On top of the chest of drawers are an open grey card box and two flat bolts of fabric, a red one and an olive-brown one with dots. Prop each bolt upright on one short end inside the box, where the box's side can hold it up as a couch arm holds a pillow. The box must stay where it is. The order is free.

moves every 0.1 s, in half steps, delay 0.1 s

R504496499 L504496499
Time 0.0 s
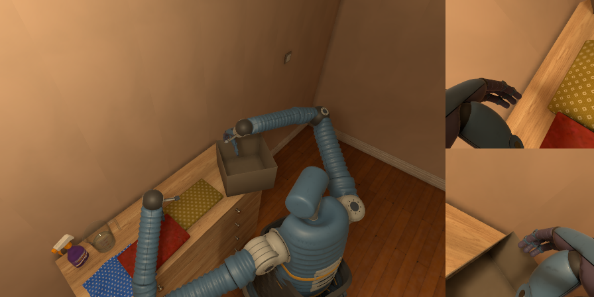C545 R508762512500600500455500590116t515473639i523611642m506611642r489611637e633729537 L417775420500600500545500411116t515527639i523389642m506389642r489388637e420806310

R503492497 L504492499
R503484497e492494499 L503484497e501498504
R503472497e493486498 L503472497e501492507
R505462496501500502500e493472495 L503462497501500502500e501480504
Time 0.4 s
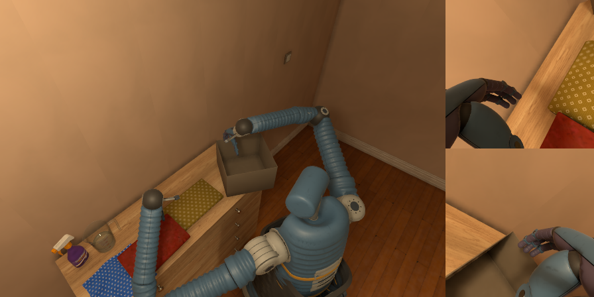C545 R508760512500600500455500590116t515473639i523611642m506611642r489611637e633729537 L417773420500600500545500411116t515527639i523389642m506389642r489388637e420805311

R506458498e495468494 L503458497e503472503
R504450499e495460494 L504448499e501460502
R503442500e495454491 L504440499e500450503
R503446500e493456492 L503444500e500454500
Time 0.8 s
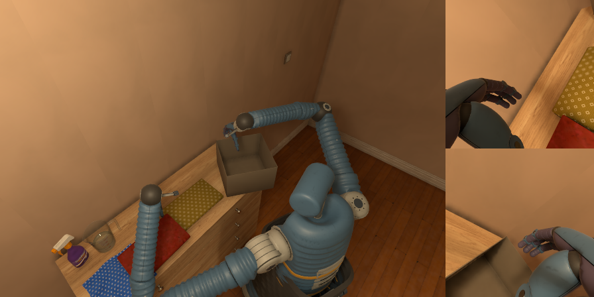C545 R508750512500600500455500590116t515473639i523611642m506611642r489611637e634721535 L417763420500600500545500411116t515527639i523389642m506389642r489388637e420797312

R503450500e493458492 L502448499e501458502
R502454499e493458492 L503454500e503462500
R502454499e495458494 L503454500e503462500
R504454499e495458494 L503454500e503462500
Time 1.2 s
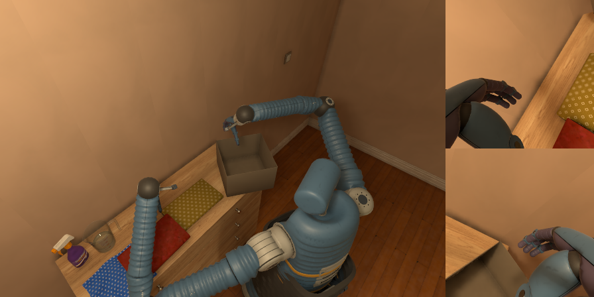C545 R508740512500600500455500590116t515473639i523611642m506611642r489611637e634711534 L417753420500600500545500411116t515527639i523389642m506389642r489388637e420787312

R504454499e495458494 L504452499e503462500
R504456499e493460495 L504454499e503466500
R503456500e493460495 L503454500e503464500
R503454500e493460495 L503454500e503462500
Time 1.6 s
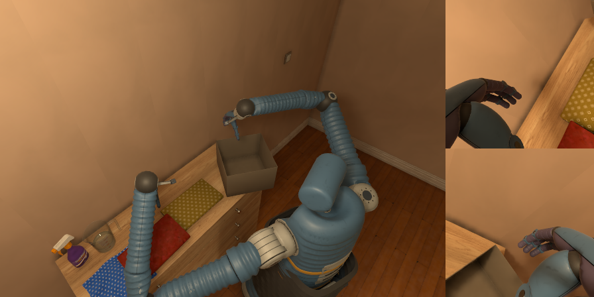C545 R508732512500600500456500590116t515473639i523611642m506611642r489611637e635701533 L417745420500600500545500411116t515527639i523389642m506389642r489388637e420777312

R503454500e493460495 L503452500e501462502
R503458497e492462497 L504456499e501466502
R504458499e492462497 L504458499e501468502
R503460500e493464498 L502460499e503470503
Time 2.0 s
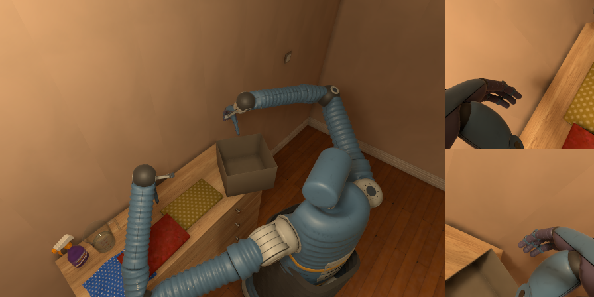C545 R508722512500600500455500590116t515473639i523611642m506611642r489611637e635692532 L417735420500600500545500411116t515527639i523389642m506389642r489388637e420768312

R503458500e492462499 L502456499e501466502
R503458500e490462498 L503456500e503464503
R504458499e492462499 L504456499e501466504
R504458499e492462499 L504456499e501468504
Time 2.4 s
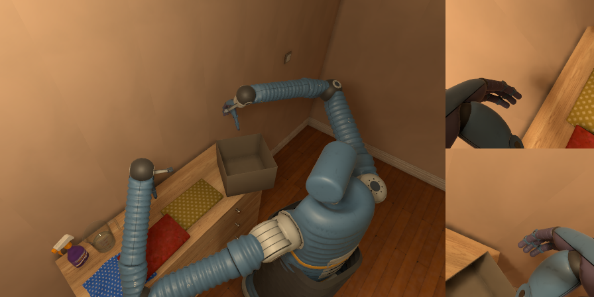C545 R508715512500600500455500590116t515473639i523611642m506611642r489611637e635684531 L417727420500600500545500411116t515527639i523389642m506389642r489388637e420760312

R503456500e490462498 L503454500e501466504
R503458500e489464499 L503458500e502470506
R504468499e491470502 L504468499e504482507
R503478497e491478502 L504478499e504492507
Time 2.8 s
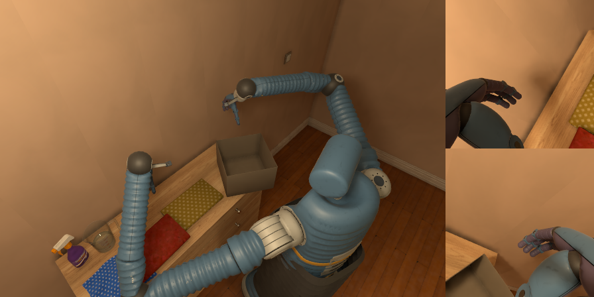C545 R508705512500600500455500590116t515473639i523611642m506611642r489611637e635676531 L417718420500600500545500411116t515527639i523389642m506389642r489388637e420752313

R504490499 Le502502506
hold
hold
hold
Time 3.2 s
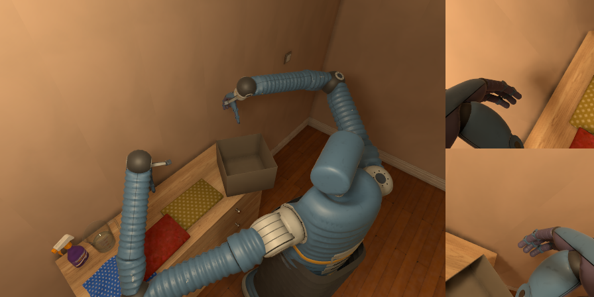C545 R508704512500600500455500590116t515473639i523611642m506611642r489611637e636673532 L417717420500600500545500411116t515527639i523389642m506389642r489388637e421751314

L503490497500500500500
hold
R510494502 L501498504497502500500t500498501i500503500m500503500r500503500
R525492508500502500500 L497512518496508501500t500495502i500506500m500506500r500506500
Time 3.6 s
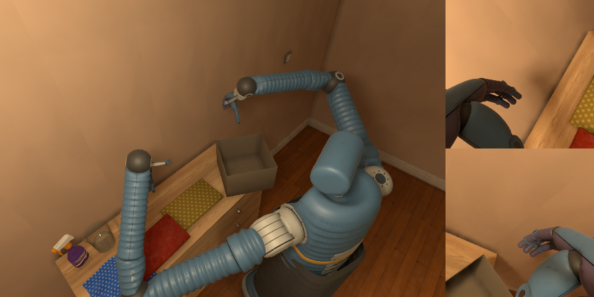C545 R508704512500600500455500590116t515473639i523611642m506611642r489611637e636673531 L417717420500600500545500411116t515527639i523389642m506389642r489388637e421750313

R546490516500504500500 L492526533493514501500t500492502i500509500m500509500r500509500
R567488527500506500500 L486542549489524502500t500490502i500510500m500510500r500510500
R584486531500508500500 L483556557487534503500t500491502i500510500m500510500r500510500
R594484533499510498500 L479566555487540503500t500492502i500510500m500510500r500510500e494470502
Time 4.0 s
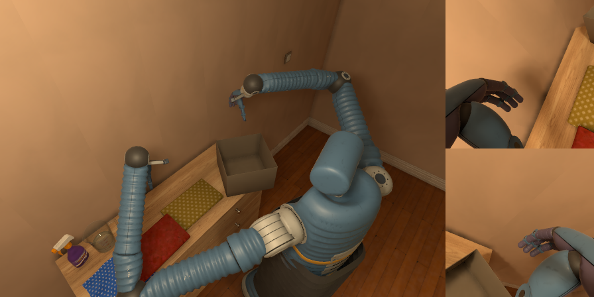C545 R518703517500600500458500591116t515473639i523611642m506611642r489612637e644673532 L413725428499600493532493405100t515516642i523401642m506401642r490400637e420745313

R597484536499510498500 L478570548489544502500t500491500i500510500m500510500r500510500e494478508
R595486534500508500500 L478570542490546503500i500505500m500505500r500505500e493490516
R597488533500508500500 L479572534490546503500t500495499i500504500m500504500r500504500
R597484533500510500500 L479568528491546502500t500496504i500505500m500503500
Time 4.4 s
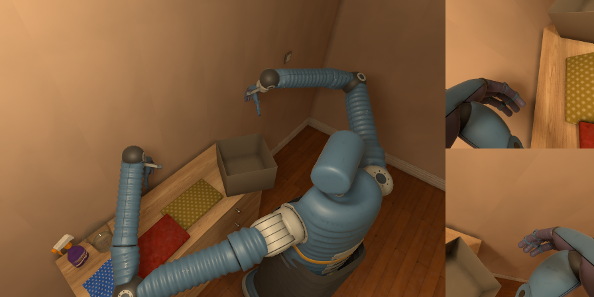C545 R538701524500600500465500593116t515473639i523611642m506611642r489612637e662675533 L408740437493599484500484401080t515507643i523411642m506411642r490411637e418738314

R597486533500510500500 L481566521491546502500t500505499i500501500m500501500r500501500
R598488532499508498500 L483566517491548502500t500503498
R600488530499508498500 L484564511491548502500t500500496
R600488530500510500500 L485564507493546501500
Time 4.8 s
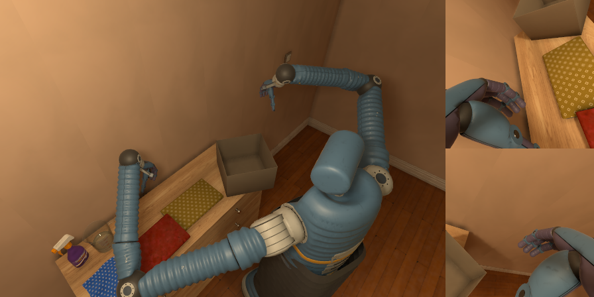C545 R558699531500600500471500596116t515473639i523611642m506611642r489612637e682678531 L403756442486597481467478408082t515510643i523413642m506413642r490412637e417746321

R600490530500510500500 L485566505493546501500
R600490530500508500500e577516473 L484570500493546504500t500499500i500501500m500501500
R598490529499508498500e577516471 L485568497493548504500t500499500i500500501m500501500
R598490529500510497500e573520472 L485570495491548502500i500500501
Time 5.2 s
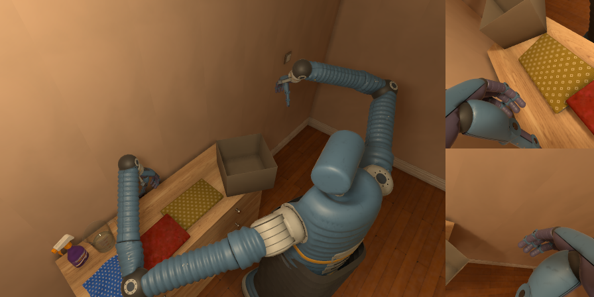C545 R579697538500600500477500597116t515473639i523611642m506611642r489612637e701682526 L399771443478596482438473426077t515506642i523413642m506413642r490412637e418753325

R598492529502510499500e573524469 L485574492491546502500i500500499
R600492528500508500500e575524465 L487578490493546504500i500500499
R597494525500508500500 L488582489494544502500
R590492523500508500500 L490580488494540502500
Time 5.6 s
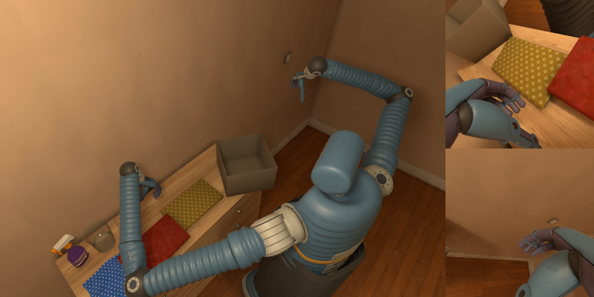C545 R597696544500600500483500599116t515473639i523611642m506611642r489612637e718687518 L395786442472595485420469450076t516504642i523413642m506413642r490412637e419758327

R574494518500508500500 L492578488495530504500
R553496513 L496560493497518503500
R533496508 L499536496498508501500
L500514497
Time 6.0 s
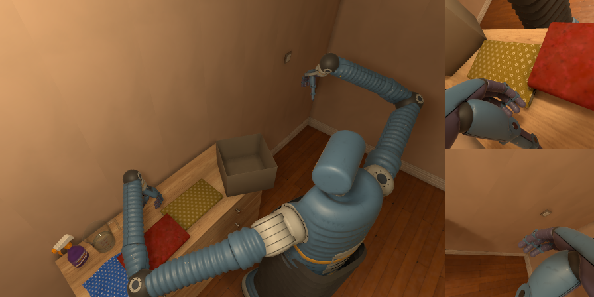C545 R613695548500600500488500599116t515473639i523611642m506611642r489612637e729692512 L393803440468594489411466471076t516504642i523413642m506413642r490412637e420761327

hold
hold
R504496499500502500500
hold
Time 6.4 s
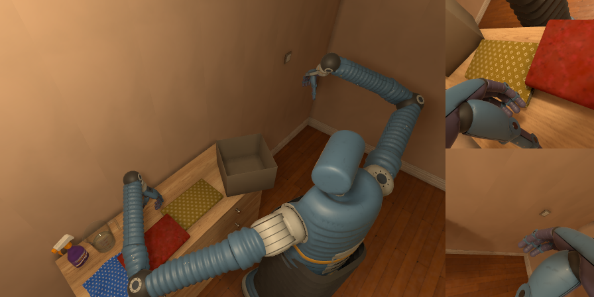C545 R614695549500600500488500599116t515473639i523611642m506611642r489612637e730692511 L393804440468594489411466471076t516504642i523413642m506413642r490412637e420762327

hold
R503498497
hold
R505496496 L504492499
R507496496 L506492498
R506496498
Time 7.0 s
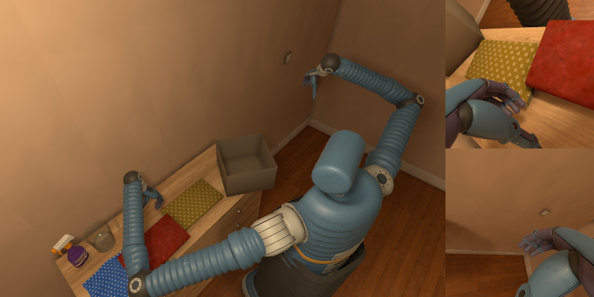C545 R614695548500600500489500599116t515473639i523611642m506611642r489612637e730692511 L393804440468594489411466471076t516504642i523413642m506413642r490412637e420762327

hold
hold
L503514497
L502534496
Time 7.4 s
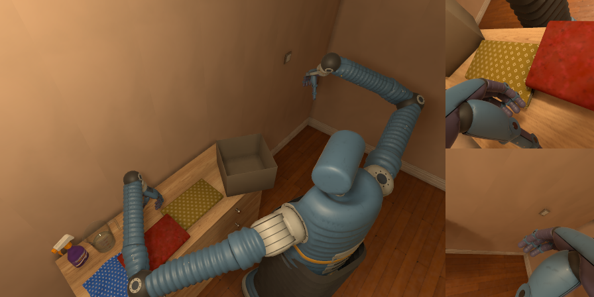C545 R614695548500600500489500599116t515473639i523611642m506611642r489612637e730692511 L393804440468594489411466471076t516504642i523413642m506413642r490412637e420762327

L503548495
L505550493
L511546488
L516536481
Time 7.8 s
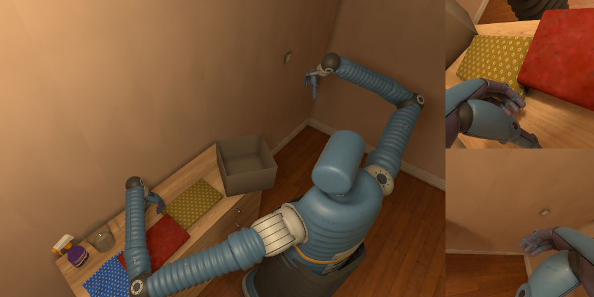C545 R614695548500600500489500599116t515473639i523611642m506611642r489612637e730692511 L393814439468594489411466471076t516504642i523413642m506413642r490412637e422764325

L523518478
L528504474
L531500468500502500500m500499500
L533502461
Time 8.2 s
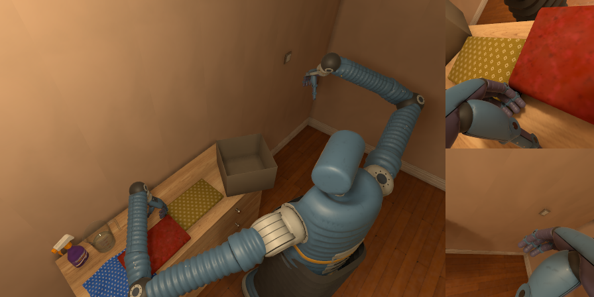C545 R614695548500600500489500599116t515473639i523611642m506611642r489612637e730692511 L398819434467594489411466471075t516504642i522413642m506414642r490413637e422762320

L539504453500504500500
L542506448500504500500
L541506446500504500500
L540508448
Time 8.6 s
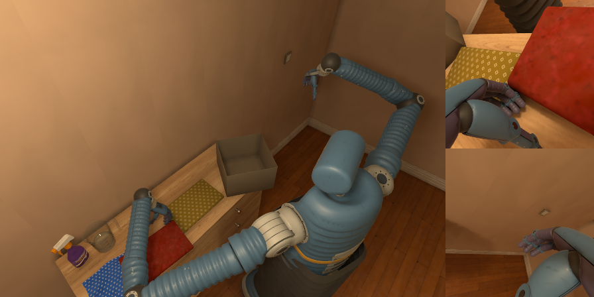C545 R614695548500600500489500599116t515473639i523611642m506611642r489612637e730692511 L406820425468594490410466472075t516504642i522413642m506415642r490412637e422751310

L539504453498504501500i501500501m501497501e489384481
L536500459m501497501e485352497
L534496460500504500500m500498500
L533494459500504500500m499500500
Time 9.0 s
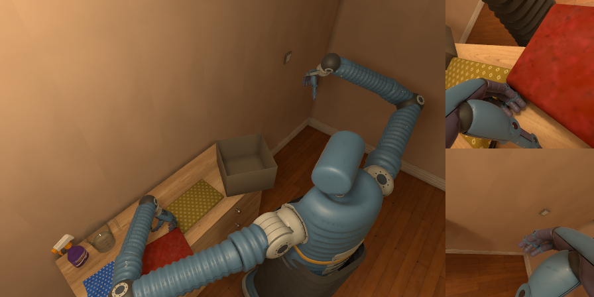C545 R614695548500600500489500599116t515473639i523611642m506611642r489612637e730693511 L412822416467594490410466474076t516504642i523413643m507413643r489414637e420724305

L530492464
L517470483498496504500i501499499m500501500
L504446505496490511500
L500428516495482515500
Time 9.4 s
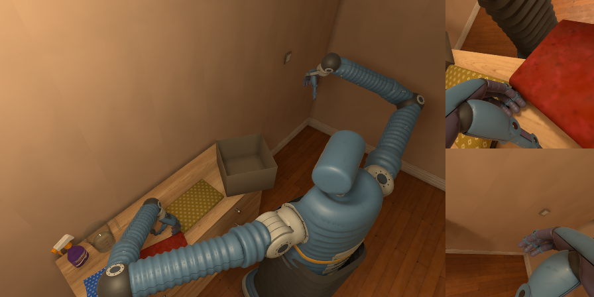C545 R614695548500600500489500599116t515473639i523611642m506611642r489612637e730692511 L417818410465593489411463473076t516504642i524413642m506413643r490412637e420700308

L507426518493478519500i499500500
L533442508491474521500e501458520
L560468493490472522500e499460527
L575484486488472523500e496468538
